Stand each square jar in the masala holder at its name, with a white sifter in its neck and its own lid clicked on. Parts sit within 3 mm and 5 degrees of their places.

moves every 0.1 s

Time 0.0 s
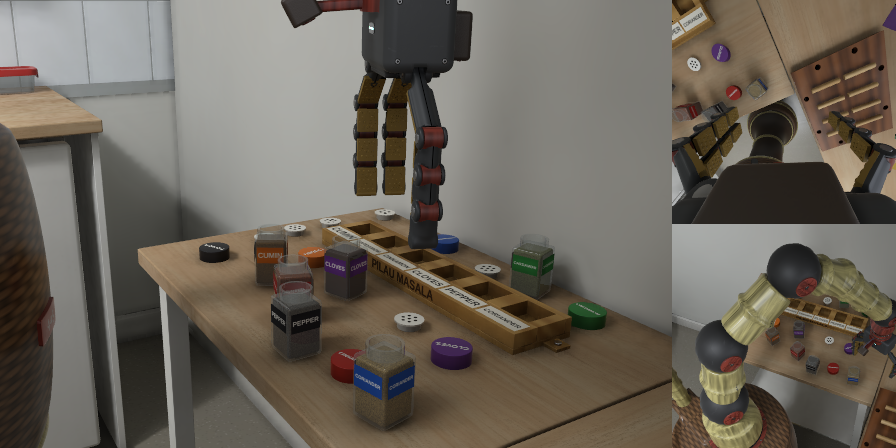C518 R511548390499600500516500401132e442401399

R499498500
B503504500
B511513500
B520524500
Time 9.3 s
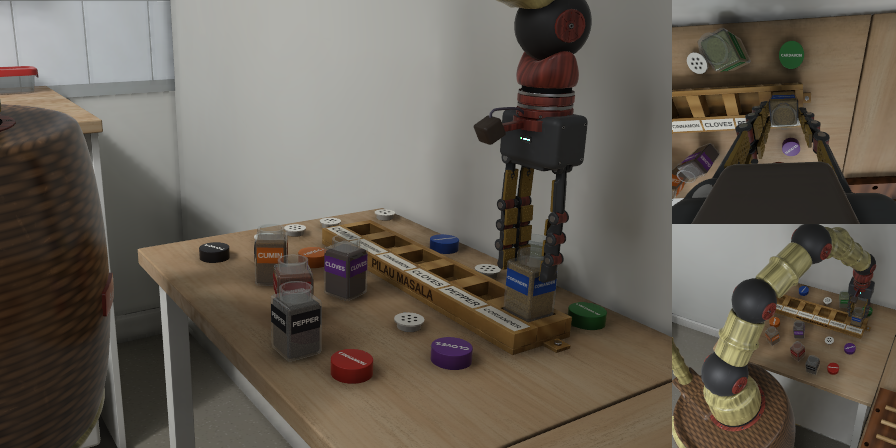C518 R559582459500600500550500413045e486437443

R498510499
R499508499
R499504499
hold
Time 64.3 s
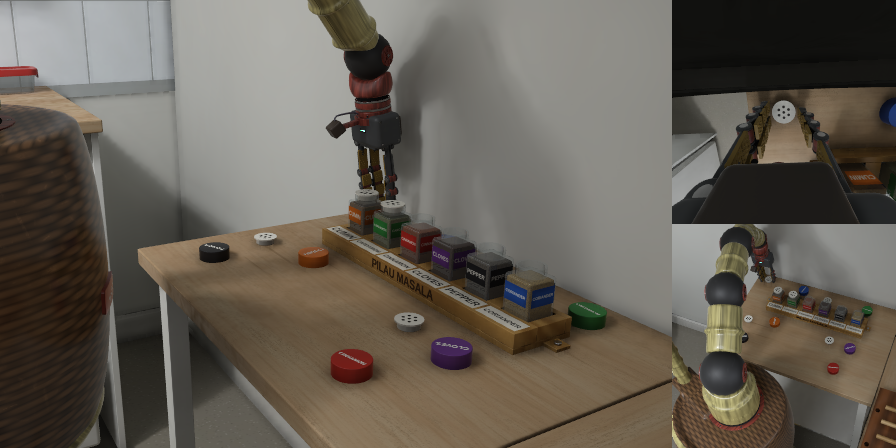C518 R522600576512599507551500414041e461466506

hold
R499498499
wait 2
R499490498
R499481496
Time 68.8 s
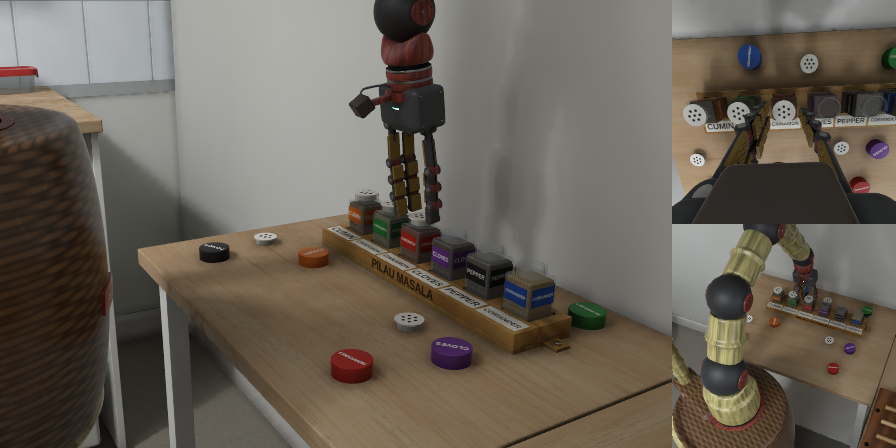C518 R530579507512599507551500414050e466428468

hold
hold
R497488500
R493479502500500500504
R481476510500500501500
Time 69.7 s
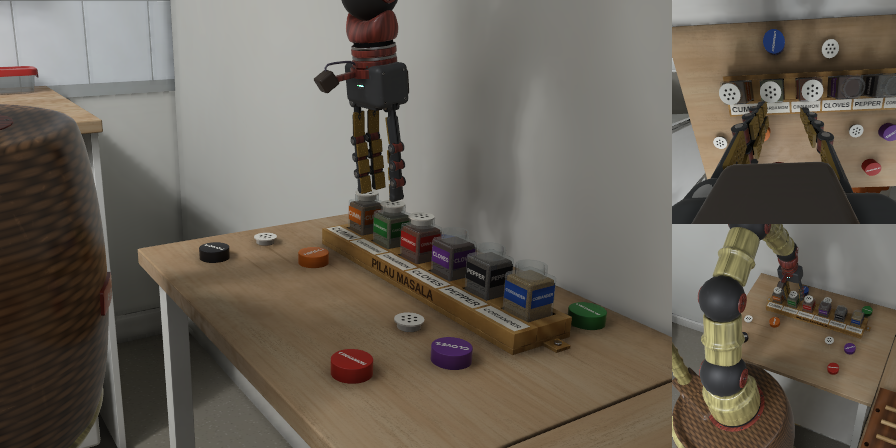C518 R515573516509599505551500414053e457422472

R455516524499500504500
R455516524499500504500
R455517523499500503500
R455517524499500503500
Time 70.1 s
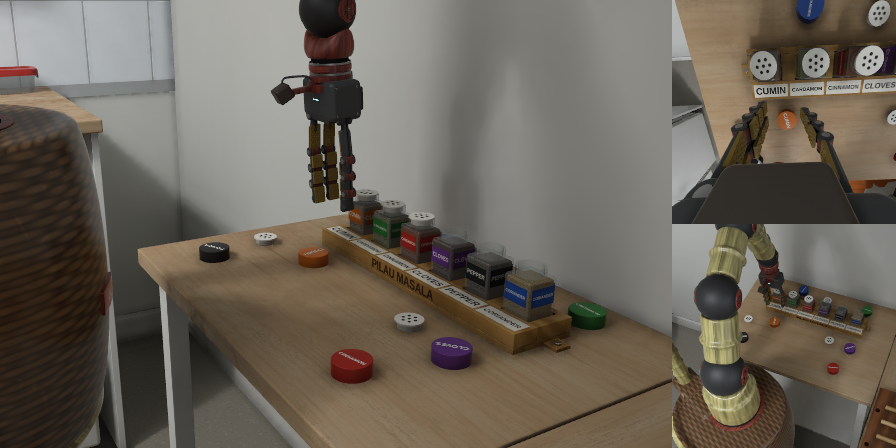C518 R497581526504600502550500414053e452425481

R455517524499500504500
R455516525499500503500
R456516524499500503500
R461515521
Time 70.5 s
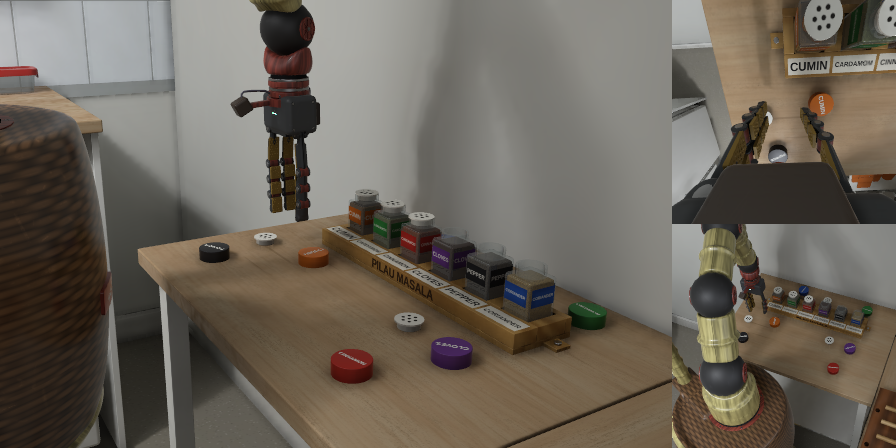C518 R480588536501600499550499414053e445430491

R468514517
R477511512
R485508508
R492504503
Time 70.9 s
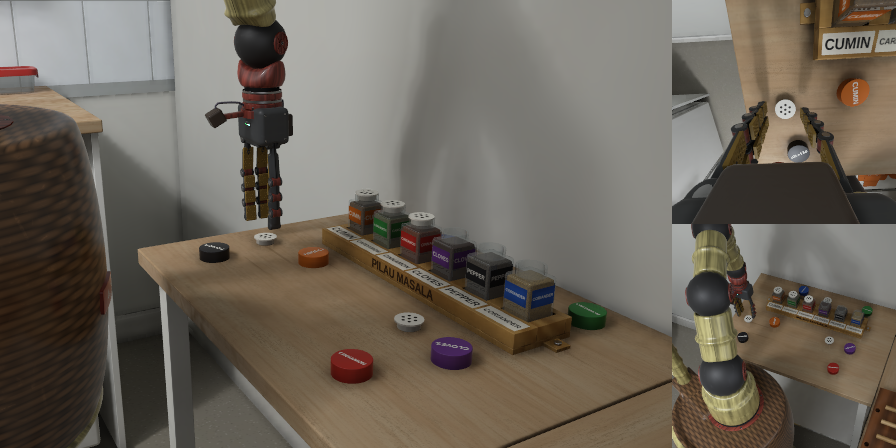C518 R470593542500600499550499414053e441434496

hold
hold
hold
R501499496
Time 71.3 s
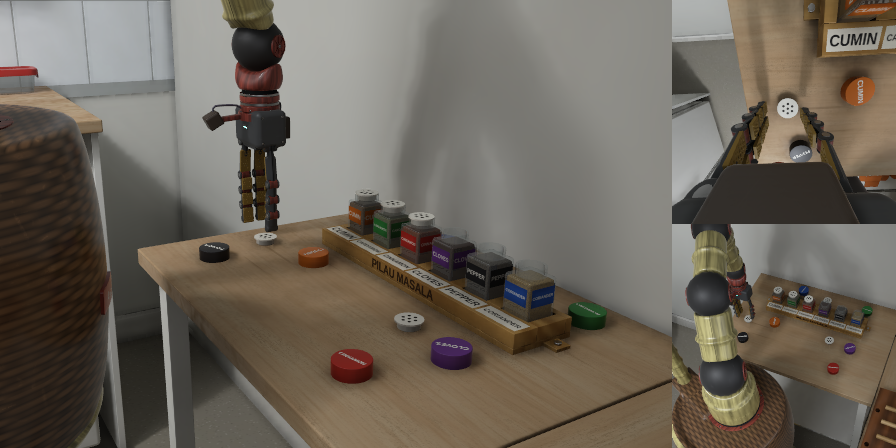C518 R469594542500600500550500414053e441434497

R502502493
R502507494
R500511497
R499510499
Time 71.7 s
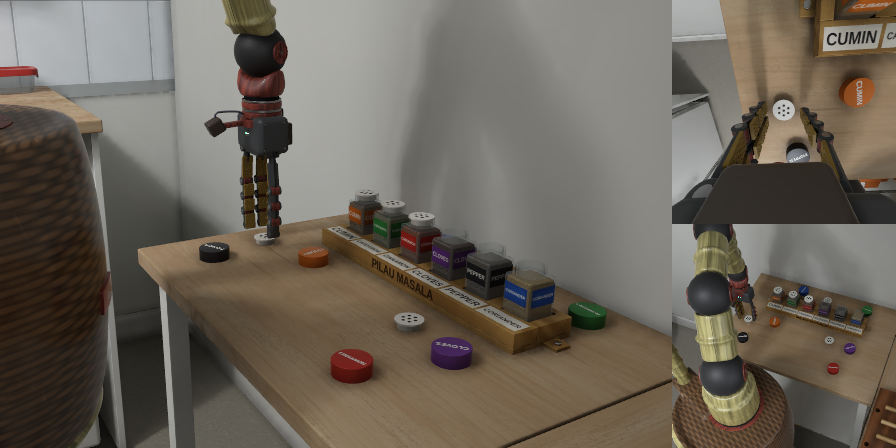C518 R470597541500600500550500414053e442436497

R499507499500499500481
hold
R499500498
hold
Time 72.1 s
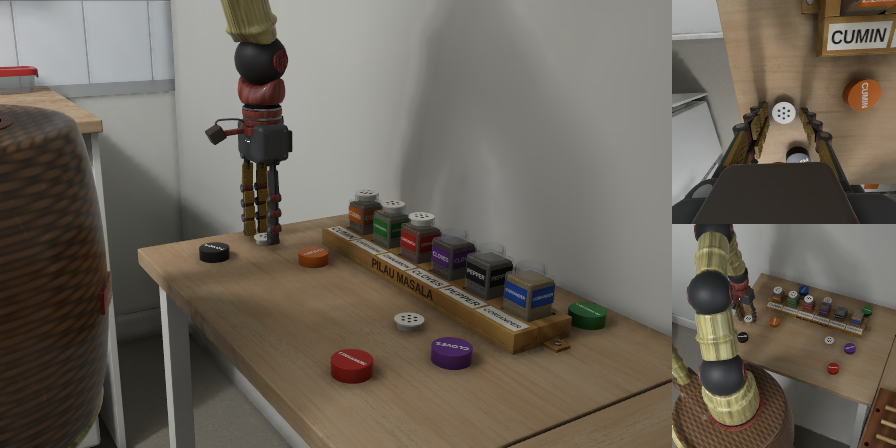C518 R470599541500600500551500414048e443438498

hold
R499499499
hold
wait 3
R500491499
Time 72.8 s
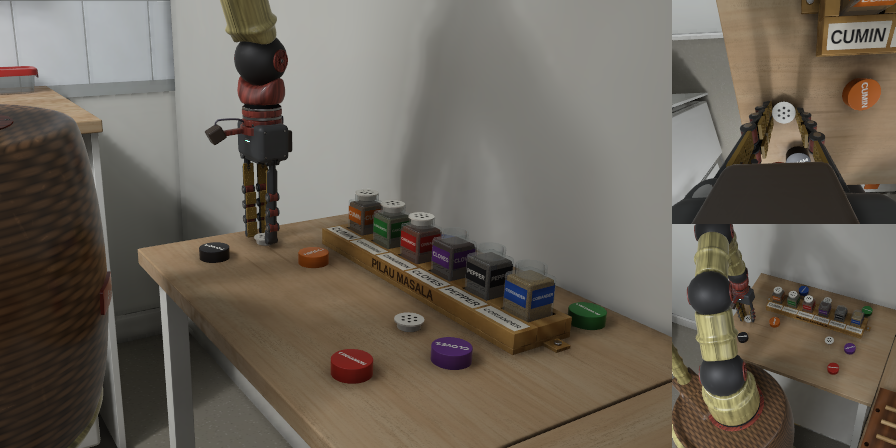C518 R470599540500600500551500414037e443438498

R502483497
R509472493
R516467486
R527466480
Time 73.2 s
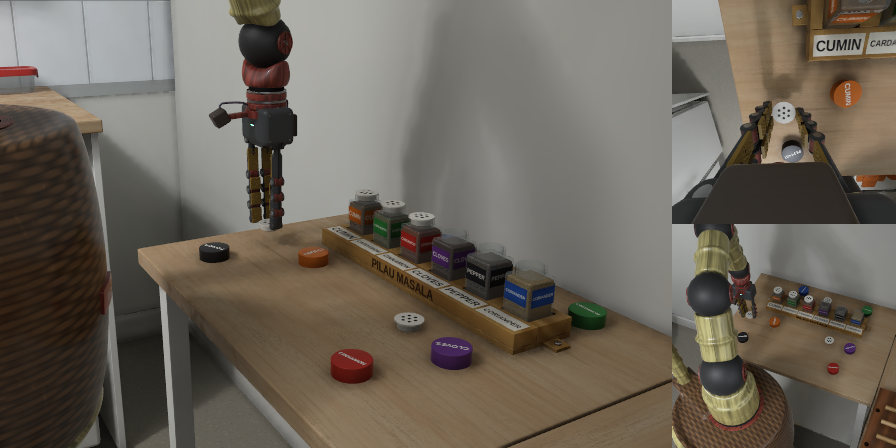C518 R473591538500600500551500414037e443431493

R536471474
R541478470
R543482469
R543485469
